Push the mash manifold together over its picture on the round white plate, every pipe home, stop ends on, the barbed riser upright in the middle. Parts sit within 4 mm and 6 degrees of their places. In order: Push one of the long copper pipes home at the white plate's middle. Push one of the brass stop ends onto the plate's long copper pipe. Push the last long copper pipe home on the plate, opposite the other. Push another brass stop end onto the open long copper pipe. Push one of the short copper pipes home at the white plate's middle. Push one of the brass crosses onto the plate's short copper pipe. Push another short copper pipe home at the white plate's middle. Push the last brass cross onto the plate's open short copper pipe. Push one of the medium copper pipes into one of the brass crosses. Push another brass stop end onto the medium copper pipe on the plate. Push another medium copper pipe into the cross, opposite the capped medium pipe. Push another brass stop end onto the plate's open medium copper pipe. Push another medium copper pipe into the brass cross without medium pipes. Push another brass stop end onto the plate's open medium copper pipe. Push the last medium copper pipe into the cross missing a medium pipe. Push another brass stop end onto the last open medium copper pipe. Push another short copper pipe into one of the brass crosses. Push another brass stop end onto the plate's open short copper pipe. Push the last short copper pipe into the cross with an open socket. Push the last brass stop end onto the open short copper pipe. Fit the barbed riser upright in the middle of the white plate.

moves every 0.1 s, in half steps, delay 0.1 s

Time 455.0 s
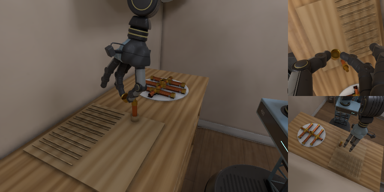C528 R487561376481598496435490575021t500476676i530594676m500520678r470595676e604441369

R499508614530554458500e405550487
R501508615528554455500
R500510608522550454500
R499514601516546456500
R501520597511544460500
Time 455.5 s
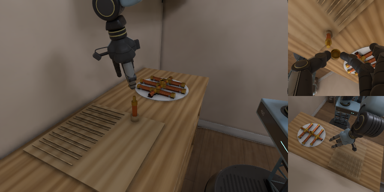C528 R488562407526595518475489596021t500476676i530594676m500520678r470595676e576458367

R500534590508540462500
R500550582505536462500
R500564567503530469500e415592553
R501578543502520480500
R502582522
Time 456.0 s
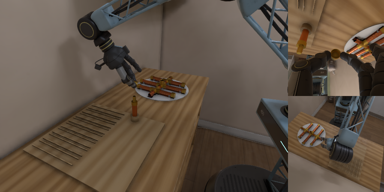C528 R488572424554584510500488599021t500476676i530594676m500520678r470595676e556477376

R501586504499502496500t500513496m500481493r500499500
R500582503t500511496m500483494
R501580502t500513496m500481493
R500566500t500511496m500483493
R502546499t500513496m500481493
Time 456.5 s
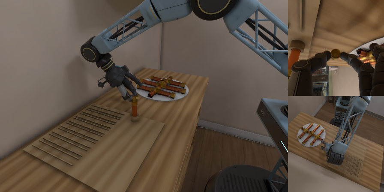C528 R489595426557582509502488599021t500476676i530594676m500520678r470594676e546489379

R500524500t500514495m500479491
R500510500t500512496m500482493
Rt500507498i500499501m500489496
Rt500506498m500491497
hold
R500500500i500501500
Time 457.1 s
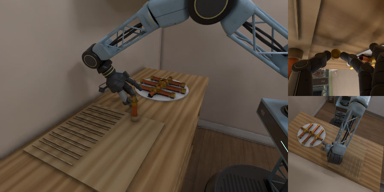C528 R489598426556582509502488599022t500476676i530594677m500521678r470594676e545490379

R500504500i500501500
R500510500501500502500
R502516499
R502516499
R502512499
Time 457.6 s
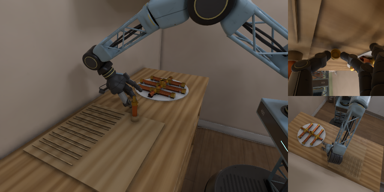C528 R489601426556582510502487599022t500475676i530595677m500521678r470594676e545491379

R500506500t500503499m500495499
Rt500499500m500499500
Rm500501500
Rt500499500
Rt500499500m500501500
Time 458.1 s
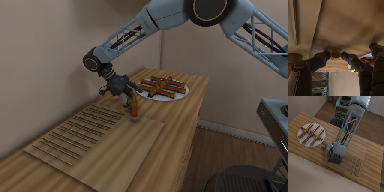C528 R489602426556582510502487599025t500474676i530595677m500522678r470594676e545491379

Rm500501500
Rt500495500i500502499m500505500r500502499
Rt500493500i500516491m500507500r500515492
R500498500500500503500t500495500i500522487r500520489
R503496500498500507500i500522486
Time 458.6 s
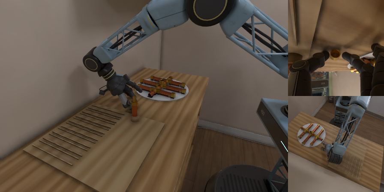C528 R489602426556583510502487599035t500469676i530603673m500528678r470601673e545491379

R506494501497500518500i500515489r500515490
R508496501496502534500i500509492r500512491
R513496500495504548500i500506495r500510492
R516500500494504553500
R514500501496504549500
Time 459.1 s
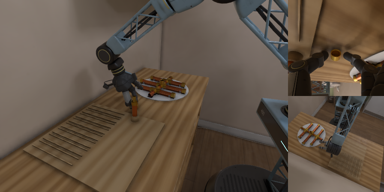C528 R491602426528596505507493600039t500468676i530625657m500530678r470623658e559473380

R510500500496502537500
R504498499499502521500
hold
R500500500500500503500
hold
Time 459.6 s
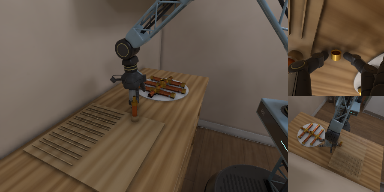C528 R491602425511599504509495599039t500468676i530624657m500530678r470624657e567465381

hold
R502502499
R502504499t500502500m500497500
Rt500505500m500494500
R500502500499500498500
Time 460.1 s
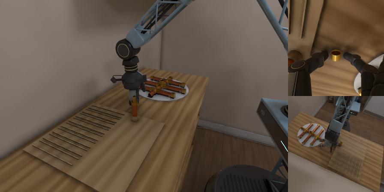C528 R492603425510599503509496600037t500469676i530624657m500529678r470624657e567464381

Rt500505500m500494500
Rt500505500m500494500
Rt500505500m500494500
Rt500501500m500498499
Rt500504498i500499501m500493497r500499501
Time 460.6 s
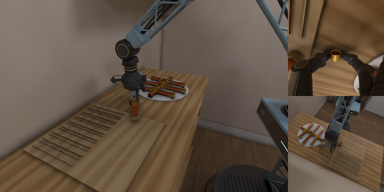C528 R492603425511599503509496600025t500474676i530624657m500522679r470624657e567465381

Rt500507497i500495504m500488495r500493506
Rt500510496i500491507m500485494
Ri500492507r500492506
R500494500t500509497i500492506r500492506
R501486502500504500500i500492506r500492506
